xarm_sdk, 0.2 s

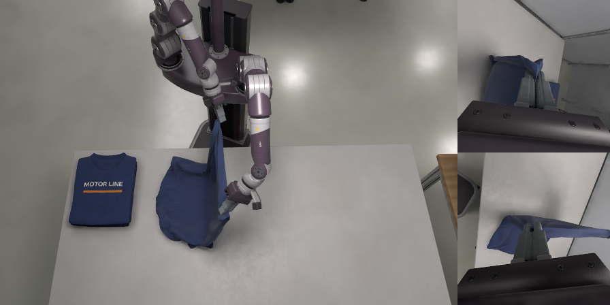R 278 149 385, 33 38 -86, 54 67 50, 4. L 632 301 371, 64 -37 -67, 28 -70 66, 7. Base. Camera 1006 475 1732, -40 -16 -90, -36 93 -1
right.set_servo_cartesian([277.8, 149.4, 384.5, 149.7, 0.6, 140.5])
right.set_gripper_position(40)
left.set_servo_cartesian([632.4, 300.7, 371.4, 135.7, -20.1, 40.5])
left.set_gripper_position(60)
base.move(0.0, 0.0, 0.0)

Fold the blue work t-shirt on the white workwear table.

right.set_servo_cartesian([275.0, 157.6, 376.9, 149.9, -0.9, 140.2])
right.set_gripper_position(29)
left.set_servo_cartesian([628.8, 307.7, 365.4, 136.4, -19.9, 40.2])
left.set_gripper_position(28)
base.move(0.0, -0.1, 0.0)
